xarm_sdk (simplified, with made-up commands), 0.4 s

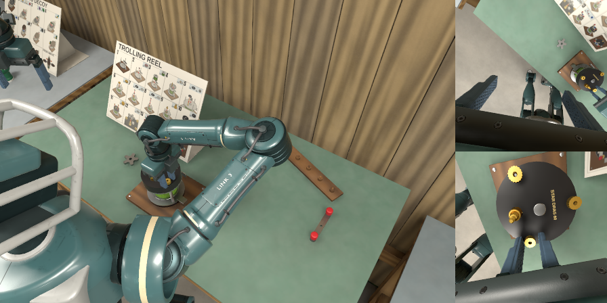R 357 -137 147, 0 -1 -100, 89 -46 1, 25. L 438 208 415, 0 0 -100, 0 -100 0, 110. Base. Camera -223 -403 990, 64 9 -77, 11 -99 -3
right.set_servo_cartesian([357.1, -137.4, 146.7, 179.6, 0.2, 62.7])
right.set_gripper_position(193)
left.set_servo_cartesian([438.2, 208.1, 414.9, 179.8, 0.3, 0.1])
left.set_gripper_position(850)
base.move(0.0, 0.0, 0.0)

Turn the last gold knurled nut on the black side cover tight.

right.set_servo_cartesian([356.8, -137.1, 146.6, 180.0, 0.3, 118.7])
left.set_servo_cartesian([438.0, 208.3, 415.0, 179.8, 0.3, 0.1])
base.move(0.1, 0.0, 0.0)
